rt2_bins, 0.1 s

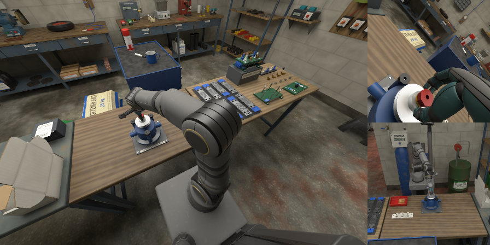R 490 135 184, -1 0 -100, 100 2 -1, 38, tips 13 14 104, 20 65 105, 5 65 105. Base. Camera 7 125 659, 56 -28 -78, -45 -89 0

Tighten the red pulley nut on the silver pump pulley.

0 128 129 128 128 128 158 135 128 128 128 128 128 128 128 128 128 128 128 128
